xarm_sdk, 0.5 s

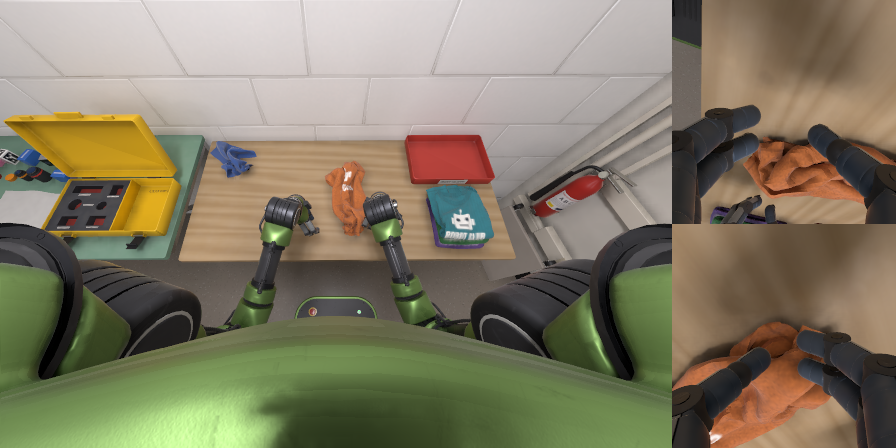R 449 -126 79, 6 9 -99, -92 39 -2, 19, tips 0 -19 146, 12 18 147, -12 17 147. L 419 86 102, 0 -31 -95, 97 24 -8, 35, tips 0 26 146, 12 -25 147, -12 -26 146. Base. Head 0 66. Camera 91 0 839, 40 0 -91, 0 -100 0
right.set_servo_cartesian([448.6, -125.9, 78.6, -178.8, 5.9, -112.9])
right.set_gripper_position(127)
right.move_thumb(0.0, -18.6, 145.7)
right.move_index(11.5, 17.8, 146.6)
right.move_middle(-11.5, 17.1, 146.6)
left.set_servo_cartesian([419.3, 85.7, 102.0, -175.2, 17.2, 105.4])
left.set_gripper_position(235)
left.move_thumb(0.0, 26.5, 145.7)
left.move_index(11.5, -25.3, 146.6)
left.move_middle(-11.5, -25.6, 146.4)
base.move(0.0, 0.0, 0.0)
head.move(0.1, 66.0)

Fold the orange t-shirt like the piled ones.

right.set_servo_cartesian([457.5, -127.6, 57.4, -180.3, 3.1, -101.4])
right.set_gripper_position(134)
right.move_thumb(0.0, -19.0, 145.9)
right.move_index(11.5, 18.3, 146.7)
right.move_middle(-11.5, 17.6, 146.7)
left.set_servo_cartesian([419.1, 85.7, 102.1, -175.2, 17.2, 105.4])
left.set_gripper_position(239)
left.move_thumb(0.0, 26.8, 145.8)
left.move_index(11.5, -25.7, 146.6)
left.move_middle(-11.5, -26.0, 146.4)
